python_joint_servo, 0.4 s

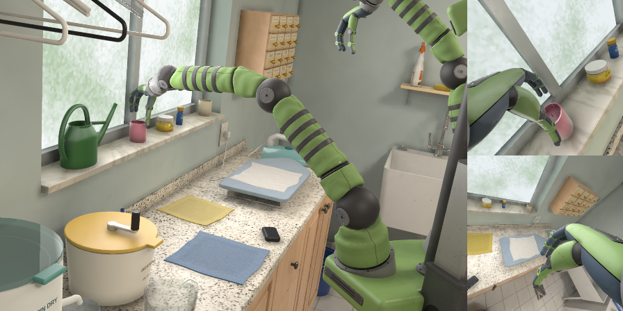R joints -50 30 2 39 -42 97 34, 521 22 675, 0 0 -100, 100 0 0, 51, tips 15 8 146, 23 74 143, 6 74 144. L joints 9 38 -38 53 42 33 -43, 796 659 354, 33 9 -94, -90 -26 -34, 91, tips 15 12 142, 23 -94 144, 6 -94 144. Torso joints 510. Camera -1034 1167 792, 86 -42 -28, -41 -91 11
right.servo_j([-0.881, 0.515, 0.037, 0.680, -0.725, 1.702, 0.602])
right.gripper.move(0.051)
right.move_thumb(0.015, 0.008, 0.146)
right.move_index(0.023, 0.074, 0.143)
right.move_middle(0.006, 0.074, 0.144)
left.servo_j([0.153, 0.656, -0.661, 0.923, 0.736, 0.580, -0.758])
left.gripper.move(0.091)
left.move_thumb(0.015, 0.012, 0.142)
left.move_index(0.023, -0.094, 0.144)
left.move_middle(0.006, -0.094, 0.144)
torso.move(0.510)

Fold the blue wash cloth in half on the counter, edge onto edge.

right.servo_j([-0.881, 0.516, 0.037, 0.679, -0.725, 1.702, 0.601])
right.gripper.move(0.052)
right.move_thumb(0.015, 0.006, 0.146)
right.move_index(0.023, 0.075, 0.144)
left.servo_j([-0.011, 0.494, -0.719, 1.145, 0.642, 0.516, -0.730])
left.move_thumb(0.015, 0.012, 0.143)
